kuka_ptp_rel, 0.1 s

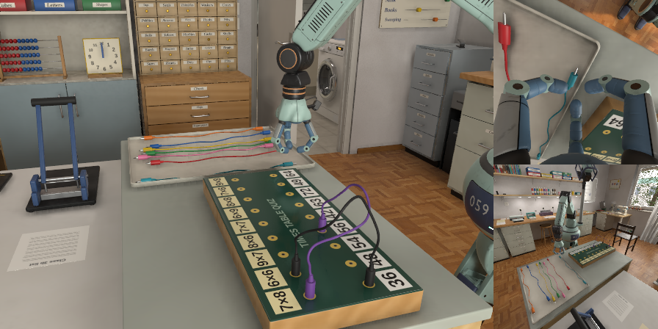R joints 45 44 93 6 38 -134, 370 -392 52, 0 0 -100, 11 99 0, 28, tips 0 -21 133, 19 11 132, -19 11 132. Torso joints 302. Base. Camera 765 611 436, -24 -90 -37, -97 26 0

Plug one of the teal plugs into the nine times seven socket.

PTP_REL {A1 -0.89, A2 1.46, A3 -1.73, A4 -1.67, A5 0.83, A6 1.69}
GRIP(27.7)
